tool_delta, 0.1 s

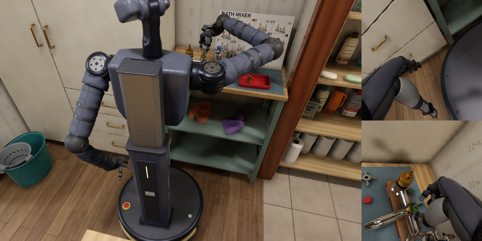R 144 683 1329, -5 100 -3, -52 0 85, 15, tips 15 26 124, 15 68 125, 6 44 74, -10 40 66, -21 39 59. L -334 1264 901, 0 100 0, -16 0 -99, 96, tips 15 12 123, 21 -106 124, 4 -106 125, -13 -107 122, -28 -104 102. Base. Camera 1673, 1 68 73, 100 -1 0

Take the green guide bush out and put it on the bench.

R500500517500500500499t500500500i500500500m500500500r500500500l500500499 L500500500 B500500500
